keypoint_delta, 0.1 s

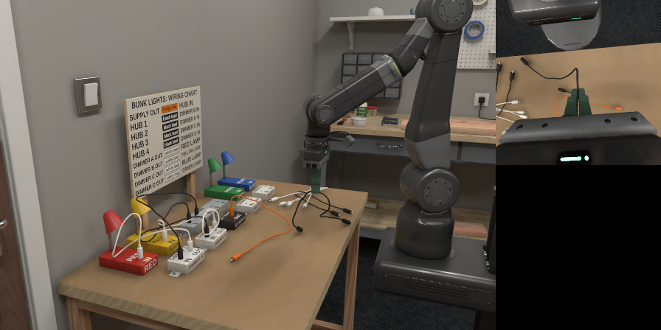R 186 390 1149, 1 100 1, -38 1 -92, 2. Base. Camera 567, 0 27 96, 100 1 0

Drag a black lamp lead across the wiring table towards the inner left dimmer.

R490534477497501494501500502 B500500500
